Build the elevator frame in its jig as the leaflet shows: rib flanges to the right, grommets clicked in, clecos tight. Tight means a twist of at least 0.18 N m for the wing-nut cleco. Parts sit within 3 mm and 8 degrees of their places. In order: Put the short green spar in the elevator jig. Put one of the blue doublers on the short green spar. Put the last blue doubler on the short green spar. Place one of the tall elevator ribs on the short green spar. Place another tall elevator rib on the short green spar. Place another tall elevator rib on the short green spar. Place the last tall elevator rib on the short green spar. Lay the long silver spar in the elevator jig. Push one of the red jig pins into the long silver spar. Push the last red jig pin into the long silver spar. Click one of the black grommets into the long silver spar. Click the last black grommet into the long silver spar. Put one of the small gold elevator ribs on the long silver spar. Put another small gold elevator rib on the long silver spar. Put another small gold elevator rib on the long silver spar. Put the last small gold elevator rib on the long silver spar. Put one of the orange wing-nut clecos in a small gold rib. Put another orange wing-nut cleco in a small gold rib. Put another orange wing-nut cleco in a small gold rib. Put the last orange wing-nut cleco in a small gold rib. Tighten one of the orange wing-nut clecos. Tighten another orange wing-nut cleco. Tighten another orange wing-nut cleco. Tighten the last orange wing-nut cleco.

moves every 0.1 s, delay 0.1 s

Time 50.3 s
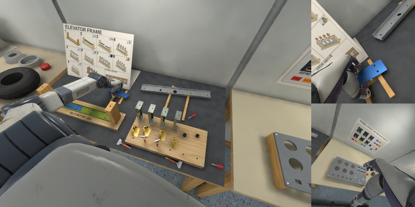C553 R646538235500600500556500583096t515488623i521606624m504606625r487607622l472604602e624549159 L438670401499600499460499408020t517478607i517430608m506456565r490459557l479460552e396593309

L483481482e478459496
L484483483
L486484483500499499500r500498499e484465493
L487487481e485485481
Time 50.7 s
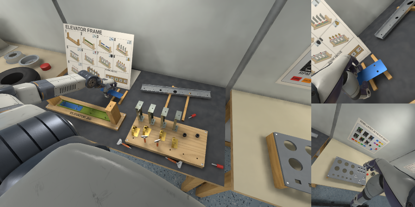C553 R646538235500600500556500583096t515488623i521606624m504606625r487607622l472604602e624549159 L430662394499600500460500408020t517478607i517430608m506455563r490458557l478459551e387576307

L485489479500498500500e486504471
L482490479500497500500e488516464
L481494474501497500500e489521456
L481504463501496500500e493531445
